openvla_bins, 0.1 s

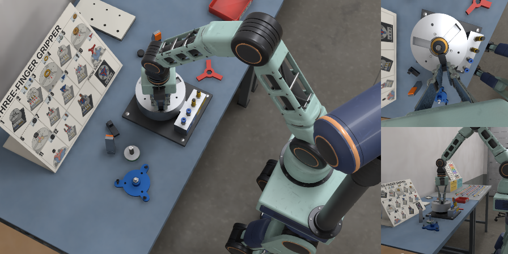R -89 -70 1905, -1 39 92, 100 -4 3, 13. Base. Camera 1849, 1 -39 -92

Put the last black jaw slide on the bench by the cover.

128 126 120 128 128 128 0 128 128 128
